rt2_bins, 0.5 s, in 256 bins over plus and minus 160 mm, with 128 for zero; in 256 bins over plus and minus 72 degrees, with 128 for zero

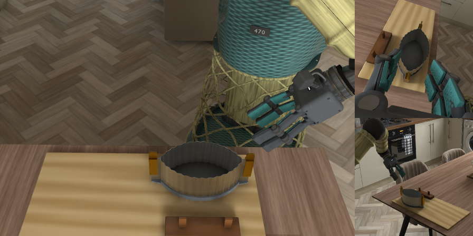R 655 108 184, 28 -66 -70, -92 -38 -1, 56. Camera 1210 147 710, -67 -27 -69, -39 92 2

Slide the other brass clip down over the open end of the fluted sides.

0 123 138 146 128 128 128 114
